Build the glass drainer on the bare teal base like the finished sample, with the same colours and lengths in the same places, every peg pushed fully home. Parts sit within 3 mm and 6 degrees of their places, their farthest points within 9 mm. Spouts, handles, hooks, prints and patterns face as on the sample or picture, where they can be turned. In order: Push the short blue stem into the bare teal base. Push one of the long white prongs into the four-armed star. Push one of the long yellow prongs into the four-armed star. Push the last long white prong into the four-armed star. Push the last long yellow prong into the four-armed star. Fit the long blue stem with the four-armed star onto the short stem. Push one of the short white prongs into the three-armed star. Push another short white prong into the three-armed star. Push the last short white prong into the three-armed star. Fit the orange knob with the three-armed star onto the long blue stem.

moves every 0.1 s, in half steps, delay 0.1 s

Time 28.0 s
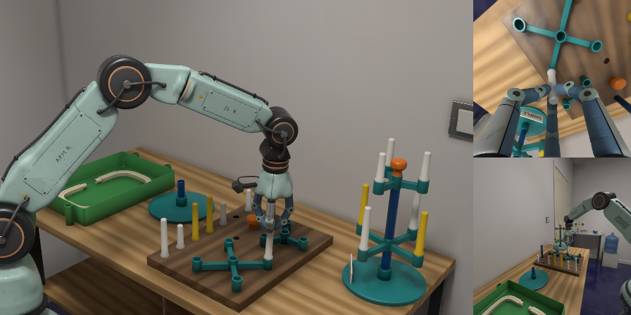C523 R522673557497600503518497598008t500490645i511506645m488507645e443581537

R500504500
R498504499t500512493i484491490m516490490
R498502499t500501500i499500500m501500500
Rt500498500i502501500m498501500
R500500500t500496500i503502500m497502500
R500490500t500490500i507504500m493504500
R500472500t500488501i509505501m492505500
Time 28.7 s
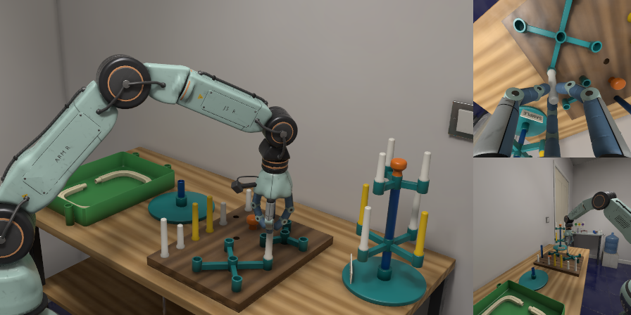C523 R521673556497600503518497598015t500486645i514508646m485509646e443580537

R495462504t500491501i506503501m494503501
R488462514t500496501
R474470534
R456476555498498499500
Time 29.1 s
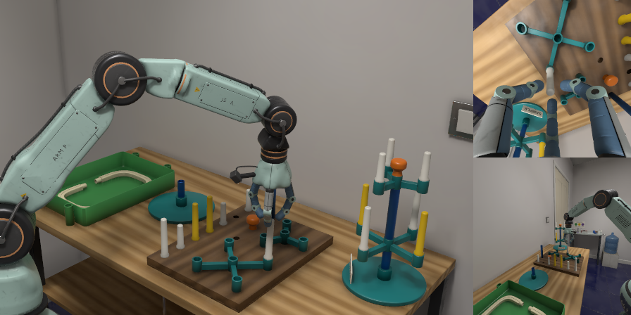C523 R520666559497600503518497598032t500476646i520512646m479512647e439578537

R442482573498496499500m501500500
R433490580
R431496583500496500500
R434498582498496499500
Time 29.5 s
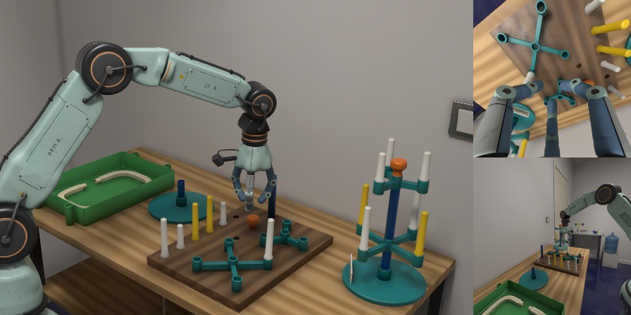C523 R507662574498600502516498599032t500476647i521512646m479512647e430573542

R434502582
R433508580500498500500
R437514577500496500500
R443520569
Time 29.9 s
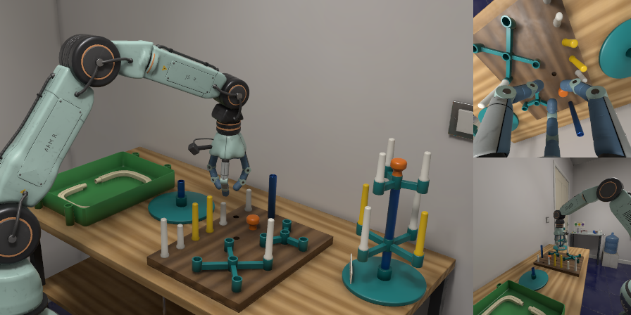C523 R492663592499600501514499599032t500476647i521512646m479512647e423572548

R458526552500498500500
R474528531
R491522513
hold
